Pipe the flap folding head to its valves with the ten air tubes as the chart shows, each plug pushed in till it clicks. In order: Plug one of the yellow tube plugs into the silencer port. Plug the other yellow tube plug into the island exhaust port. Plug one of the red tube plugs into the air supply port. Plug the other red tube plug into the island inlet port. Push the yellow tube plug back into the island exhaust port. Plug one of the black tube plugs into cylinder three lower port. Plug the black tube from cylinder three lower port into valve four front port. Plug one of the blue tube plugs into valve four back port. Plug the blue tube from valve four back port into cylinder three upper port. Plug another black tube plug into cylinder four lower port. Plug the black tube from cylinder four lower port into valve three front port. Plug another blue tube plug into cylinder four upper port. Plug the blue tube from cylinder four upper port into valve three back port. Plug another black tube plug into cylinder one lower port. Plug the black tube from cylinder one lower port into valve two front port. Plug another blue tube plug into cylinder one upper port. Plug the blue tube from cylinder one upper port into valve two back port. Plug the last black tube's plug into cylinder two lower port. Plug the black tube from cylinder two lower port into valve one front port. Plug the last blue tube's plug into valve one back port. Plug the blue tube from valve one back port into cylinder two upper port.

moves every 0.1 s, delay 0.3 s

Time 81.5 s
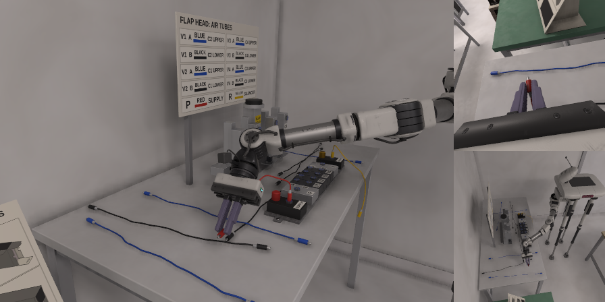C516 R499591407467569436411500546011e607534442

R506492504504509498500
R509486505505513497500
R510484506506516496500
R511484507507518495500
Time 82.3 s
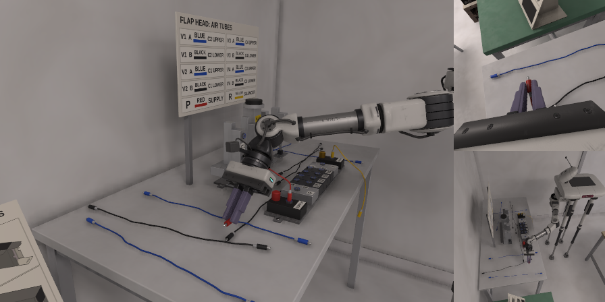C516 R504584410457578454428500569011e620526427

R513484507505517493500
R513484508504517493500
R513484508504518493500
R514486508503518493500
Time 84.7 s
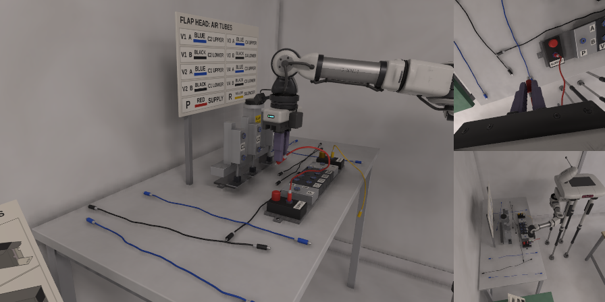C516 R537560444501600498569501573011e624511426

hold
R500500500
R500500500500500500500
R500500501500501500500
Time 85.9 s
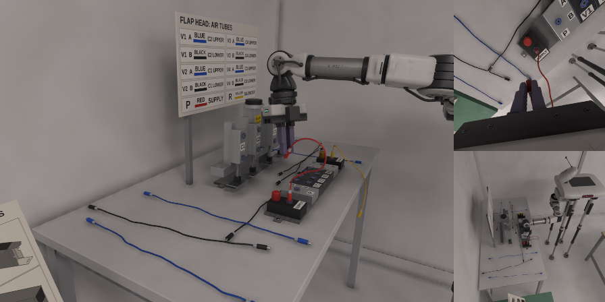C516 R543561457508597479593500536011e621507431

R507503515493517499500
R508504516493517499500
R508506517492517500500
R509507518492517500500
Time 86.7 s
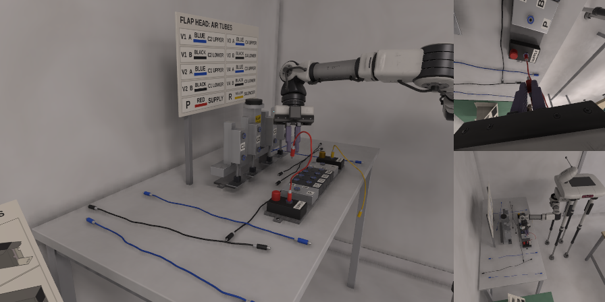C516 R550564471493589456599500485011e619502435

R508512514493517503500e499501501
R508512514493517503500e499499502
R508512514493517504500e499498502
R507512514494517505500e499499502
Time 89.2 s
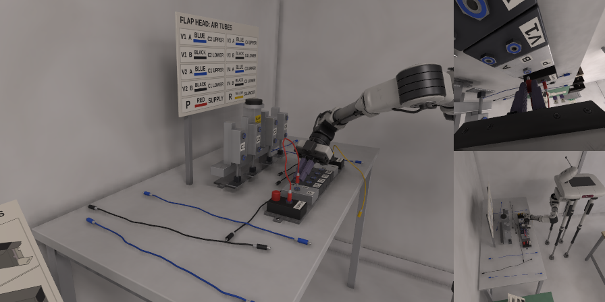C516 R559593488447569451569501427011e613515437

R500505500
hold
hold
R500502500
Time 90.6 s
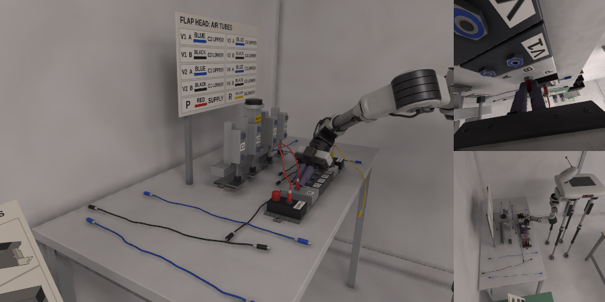C516 R559597488446568450569501427011e611517439

R500502500
R500500500
R500499500
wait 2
R500499500500500500517
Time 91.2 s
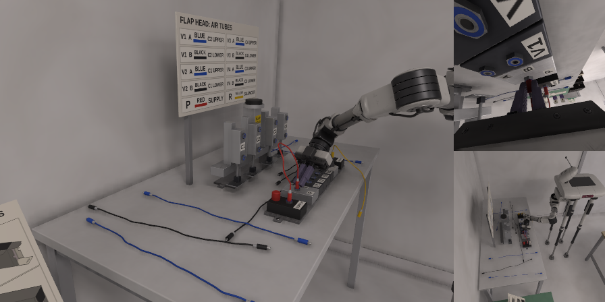C516 R559597488447569450569501427011e612517438

R500500500
hold
hold
hold
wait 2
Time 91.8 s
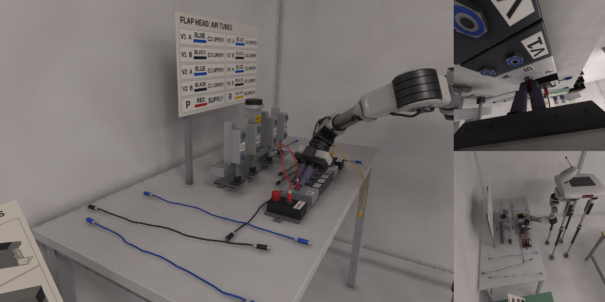C516 R559597488447569451569501427019e612517438

R505497505
R511492511e498500502
R515479515
R518468517
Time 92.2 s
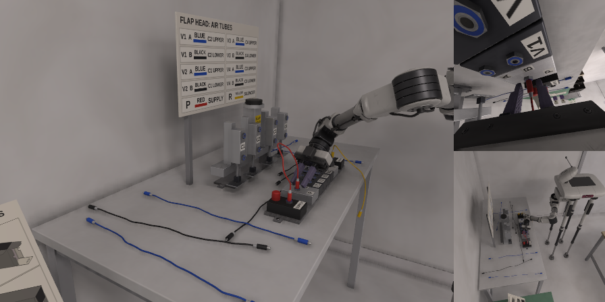C516 R560596488447569451569501427028e612516438

R524470524
R531481530e489485524
R535492535e484485533
R536497537e482485542
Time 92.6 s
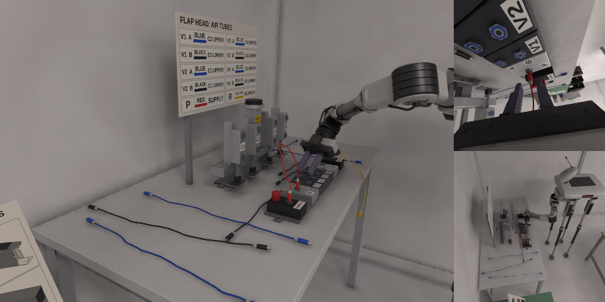C516 R568585496447569451568501427028e611512441

R537500537e482487547
R537500537e483494549
R537501537e486492552
R537501537e489493555
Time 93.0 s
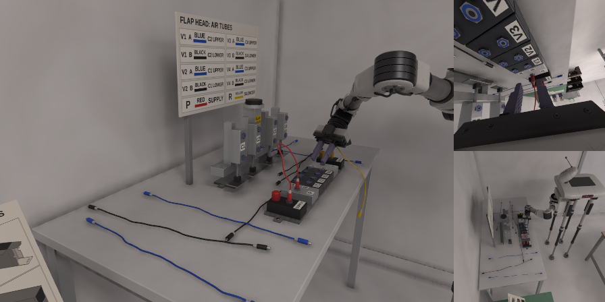C516 R583583512447569451568501427028e603505459

R537500537e494489558
R537500537e496495557
R537500537e498502555
R536501535e505496556
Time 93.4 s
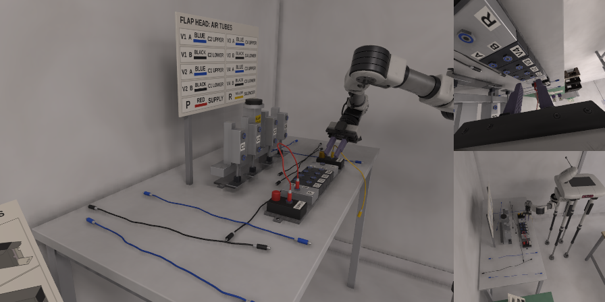C516 R600583528447569451568501427028e599502482

R530500530e508494547
R522500522e506500533
R512500512
hold
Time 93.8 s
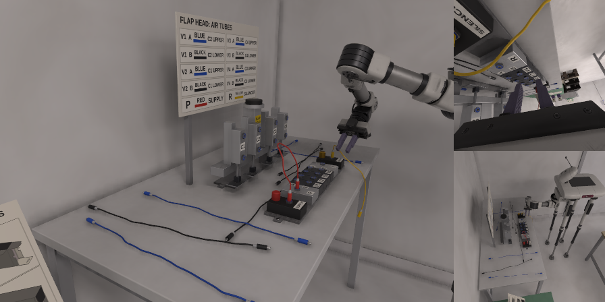C516 R615583543447569451568501427028e600501506

hold
hold
hold
B498503500
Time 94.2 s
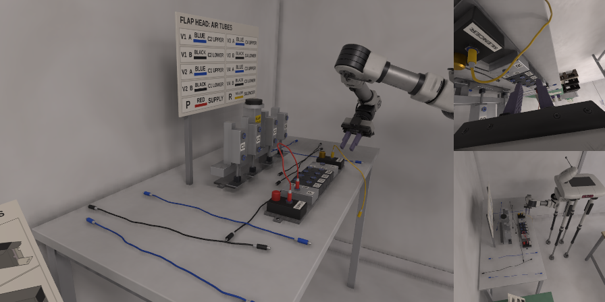C516 R618583546447569451568501427028e601501510

B494510500
B490518500
B486524500
B482530501
B479534501
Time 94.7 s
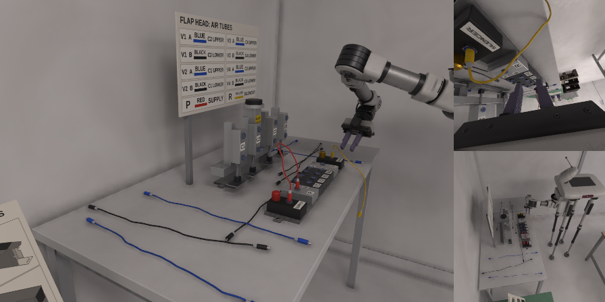C516 R618583543447569451568501427028e600501505

B478537500
B477539500
B477540500
B477539500
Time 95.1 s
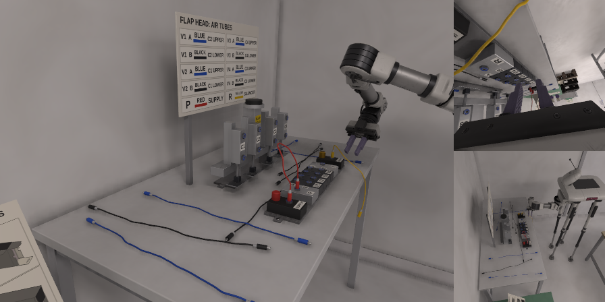C516 R617583530447569451569501427028e600501493

B478537500
B480534501
B483529501
B487523500
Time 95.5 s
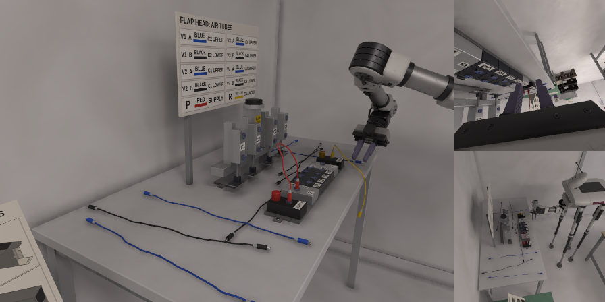C516 R616583507447569451569501427028e599501469

B491516500
B495509500
hold
hold
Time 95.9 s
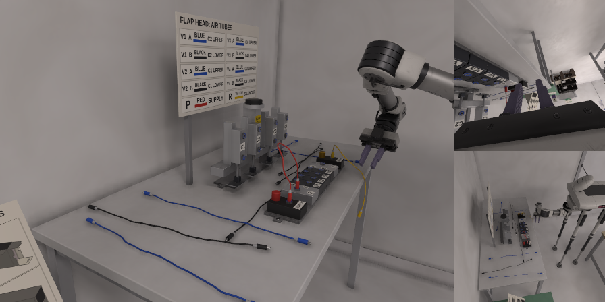C516 R616583493447569451569501427028e599501456

R507510512500503501500
R515520523500505502500e508509539
R521527530500508502500e515509552
R525531531501509502500e516515551
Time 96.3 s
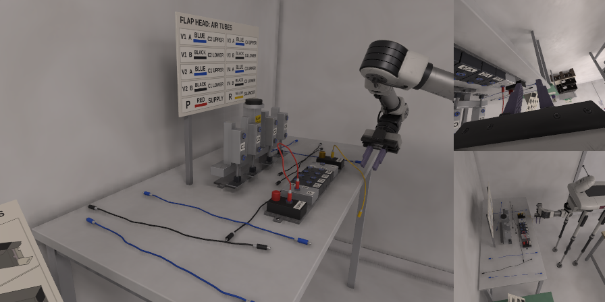C516 R616583492447569451568501427028e599502458

R528534530501510502500e517524550
R528534530502510502500e525518551
R528534531502510503500e528517549
R528533531502510503500e528524544
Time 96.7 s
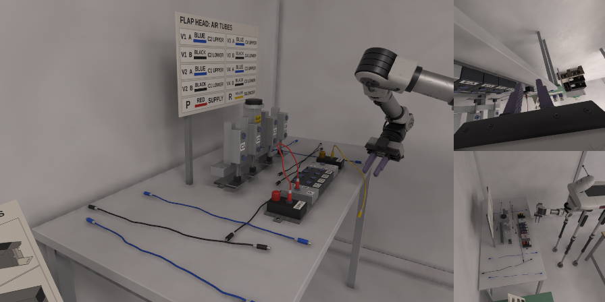C516 R624594503440568457561503421028e604506475

R528534530502510502500
R527534531502510502500
R528533531502510502500
R528533531502510502500
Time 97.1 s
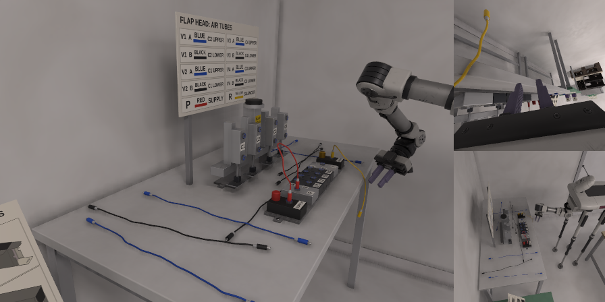C516 R638610518431565469546508412028e618519500

R528534531502510502500
R528534531502510502500
R528534531503511501500
R525533530503511501500
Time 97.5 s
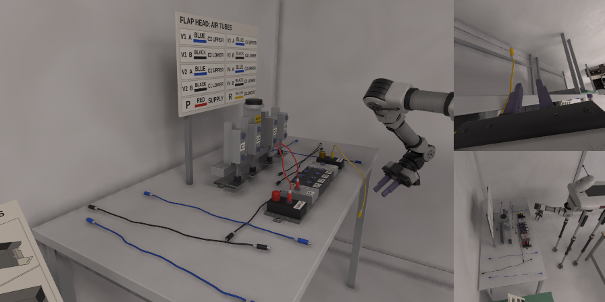C516 R648623530425564480535511407028e629529511

R511529524502509501500e517526505
R495524516502506501500
R484515507501503500500
R481507501
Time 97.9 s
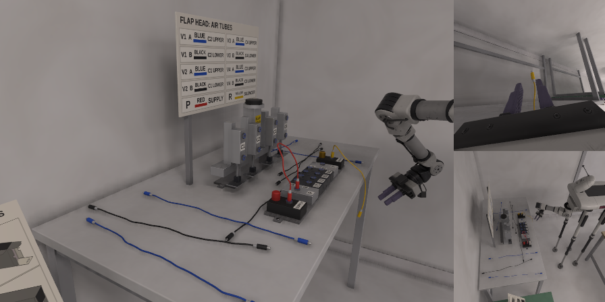C516 R661639545421561495518515403028e646544520

R487502499
hold
hold
hold
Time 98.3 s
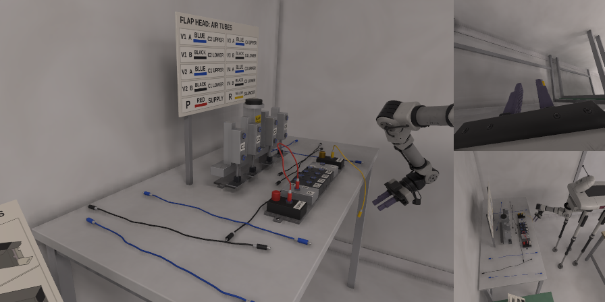C516 R654645547421561498514516402028e643546518

hold
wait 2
R500488503501498496500
R500473506501495491500
R499460508501493488500
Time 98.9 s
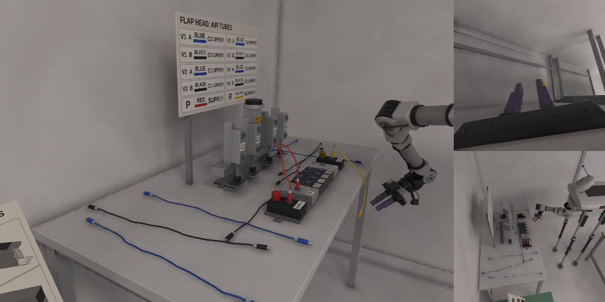C516 R654645547421561498514516402028e643546518

R500454509502491485500
R500450511503490484500
R500449512504490484500
R500449512504491485500
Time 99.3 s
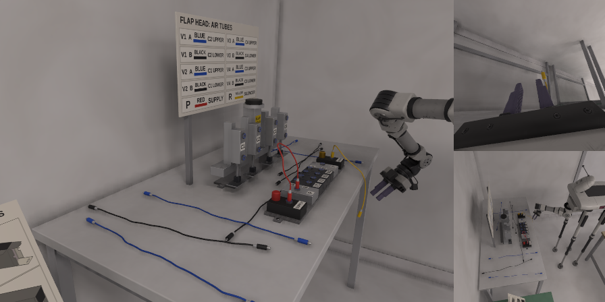C516 R654630551433574493526515405028e633533513

R500449512505491485500e475478476
R500448512506490485500e478479476
R500448512506490485500e481480477
R500448513506491485500
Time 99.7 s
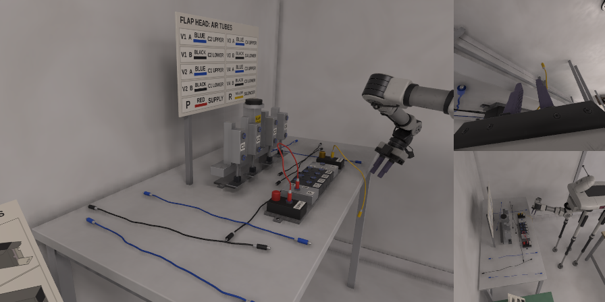C516 R654607556453588491542513410028e621521504

R500449514507491486500
R499451517508490486500
R498454520509490486500
R497460525509490486500
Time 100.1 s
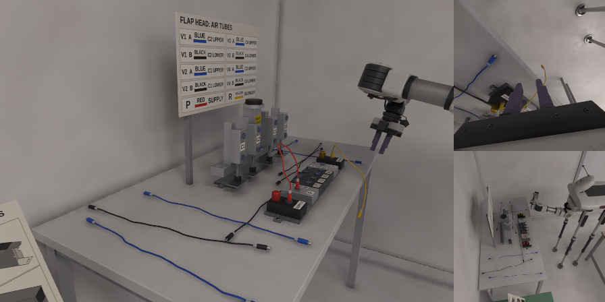C516 R655584561475597495557510418028e614513494

R495467531510491486500
R493475538511491487500
R491482543511490488500
R490489549512490488500
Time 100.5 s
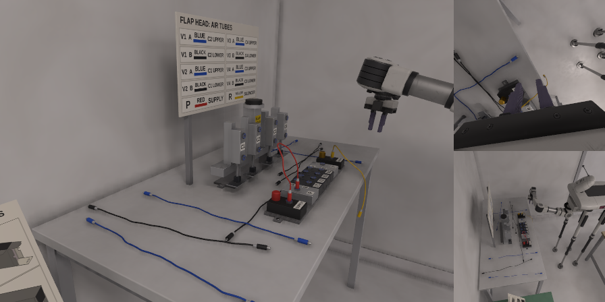C516 R653567572496600506570507429028e611510489

R489496553512490489500
R489502553513490489500
R489508551514491490500
R489515548514491491500
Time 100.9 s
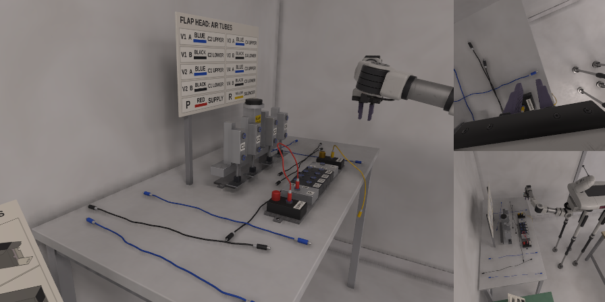C516 R649561592512597523581504441028e613515493

R490523546514490491500
R492533542515490491500
R494540536516490492500
R494544531516490493500
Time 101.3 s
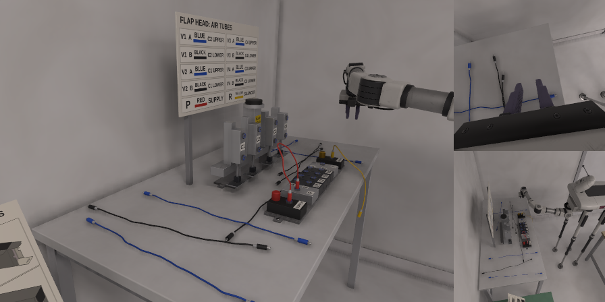C516 R645566613521587544589502454028e616526499

R495545527515491494500
R499543521510494496500
R502539515505497499500
R502532510
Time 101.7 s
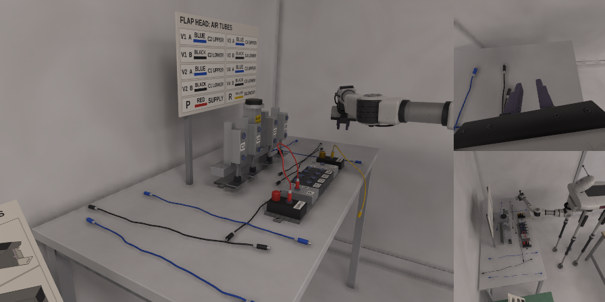C516 R642584627523573565594500467028e616542499

R502524507
R502513504
hold
hold
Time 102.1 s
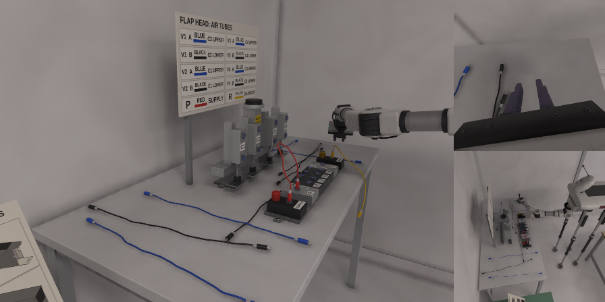C516 R642597632522570568595500470028e620548502

hold
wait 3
R492495491500498500500
R482488482499496500500
R473482474499495500500
